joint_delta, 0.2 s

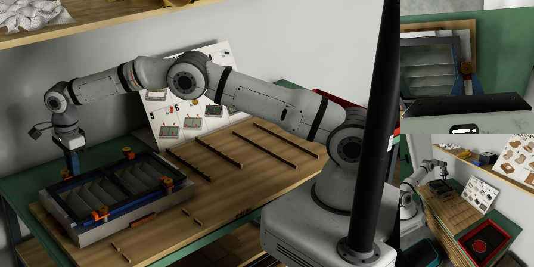R joints -32 68 43 -1 69 -56, 691 393 97, 0 -1 -100, 100 -4 0, 19. Torso joints 586. Camera -490 947 886, 66 -58 -48, -66 -75 -1

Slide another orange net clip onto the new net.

R498494510499497583497
